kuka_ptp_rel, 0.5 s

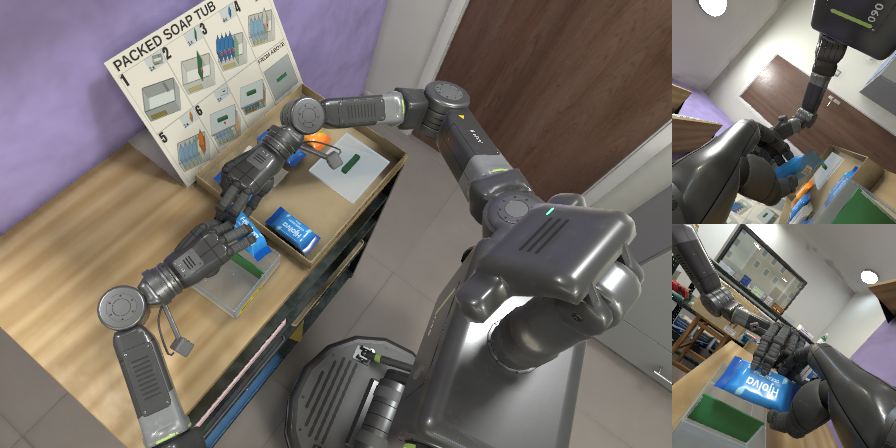R joints 70 55 -65 103 129 -42 -55, 477 -89 987, 12 56 -82, 17 80 57, 47, tips 14 16 124, 24 78 125, 6 78 125, -10 43 56, -22 41 51. L joints 58 20 -49 77 137 -74 -90, 445 -53 983, -17 -81 -56, 40 46 -79, 17, tips 15 -29 124, 24 -62 126, 6 -62 126, -10 -41 64, -21 -39 57. Torso joints 252. Base. Camera 232 237 1733, 9 -47 -88, -90 -42 13

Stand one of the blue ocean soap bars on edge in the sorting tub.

R: PTP_REL {A1 0.39, A2 0.08, A3 0.12, A4 0.04, A5 0.02, A6 -0.25, A7 0.43}
R: GRIP(47.3)
R: SET_thumb({thumb_x -2.2, thumb_y -19.1, thumb_z 3.1})
R: SET_index({index_x 0.8, index_y 9.4, index_z 1.2})
R: SET_middle({middle_x 0.4, middle_y 9.9, middle_z 1.9})
L: PTP_REL {A1 0.32, A2 0.00, A3 0.15, A4 0.25, A5 0.00, A6 0.12, A7 0.55}
L: GRIP(2.3)
L: SET_thumb({thumb_x 0.4, thumb_y -0.2, thumb_z 0.7})
L: SET_index({index_x -0.1, index_y 1.8, index_z -0.3})
L: SET_middle({middle_x -0.7, middle_y 1.9, middle_z -0.2})
L: SET_ring({ring_x 0.2, ring_y 0.1, ring_z -4.8})
L: SET_little({little_x -0.1, little_y -0.8, little_z -3.5})
